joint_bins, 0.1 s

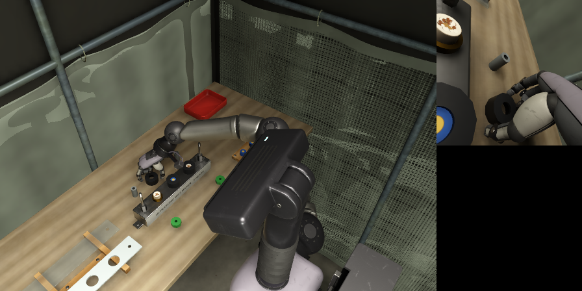R joints 121 44 49 84 -48 -41 -28, 586 -146 17, 0 0 -100, 68 74 0, 36, tips 12 6 104, 12 72 105, 5 37 59, -9 35 52. Torso joints 648. Base. Camera -95 355 977, 44 -55 -71, -79 -62 -1

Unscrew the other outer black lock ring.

132 128 127 128 128 125 131 113 128 128 128 128 128 128 128 128 128 128 128 129 128 128 128 128
